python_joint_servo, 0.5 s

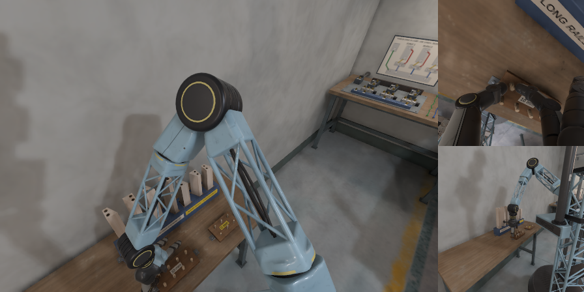R joints -20 48 44 131 -77 35 150, 329 388 40, 6 -3 -100, 91 -41 7, 15, tips 0 -19 175, 30 122 159, 0 19 178, -30 125 157. Torso joints 467. Base. Camera 24 192 909, 76 -10 -64, -13 -99 0
arm.servo_j([-0.347, 0.831, 0.760, 2.292, -1.337, 0.619, 2.616])
arm.gripper.move(0.015)
arm.move_thumb(0.000, -0.019, 0.175)
arm.move_index(0.030, 0.122, 0.159)
arm.move_middle(0.000, 0.019, 0.178)
arm.move_ring(-0.030, 0.125, 0.157)
torso.move(0.467)
base.move(0.000, 0.000, 0.000)

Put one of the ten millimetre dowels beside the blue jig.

arm.servo_j([-0.348, 0.826, 0.758, 2.297, -1.339, 0.621, 2.622])
arm.gripper.move(0.008)
arm.move_thumb(0.000, -0.016, 0.176)
arm.move_index(0.030, 0.125, 0.157)
arm.move_middle(0.000, 0.015, 0.178)
torso.move(0.466)
